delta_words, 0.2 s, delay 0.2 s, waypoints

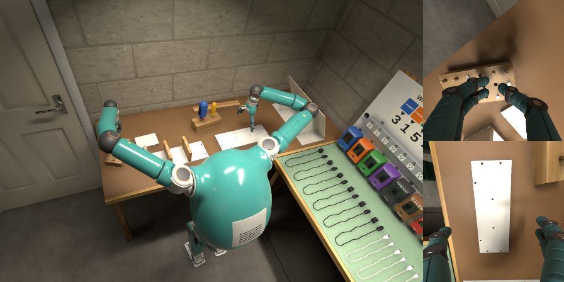R 343 1062 1061, -2 100 0, -40 0 92, 126, tips 0 -81 142, 12 80 143, -12 80 143. L -410 1145 915, -5 100 -5, 29 6 96, 14, tips 0 16 146, 12 -15 147, -12 -15 147. Base. Camera 1234, 9 77 64, 99 -12 0

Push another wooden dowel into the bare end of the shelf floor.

R right 3 down 1 away 2 tipright 1t500500501i500500500m500501500 L left 7 down 25 away 2 ccw 2 tipleft 1 close 1t500500501i500500500m500500499 B500499500
